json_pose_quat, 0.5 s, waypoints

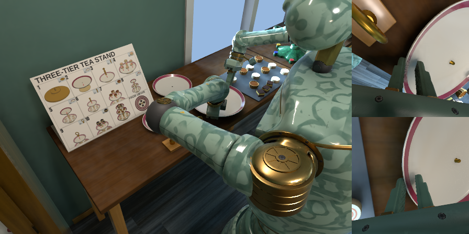R 425 -419 57, -1 42 -91, 1 91 42, 18. L 389 -190 57, 14 -40 -91, 31 -85 42, 18. Base. Camera 87 555 752, 41 -62 -67, -84 -55 0
{"right": {"position": [0.425, -0.419, 0.057], "rotation": [0.006, -0.004, -0.976, -0.216], "gripper": 0.018}, "left": {"position": [0.389, -0.190, 0.057], "rotation": [0.212, 0.962, 0.170, 0.036], "gripper": 0.018}, "base": [0.000, 0.000, 0.000]}

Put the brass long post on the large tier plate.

{"right": {"position": [0.428, -0.403, 0.095], "rotation": [0.008, 0.021, -0.980, -0.200]}, "left": {"position": [0.382, -0.150, 0.083], "rotation": [0.212, 0.961, 0.171, 0.036]}}
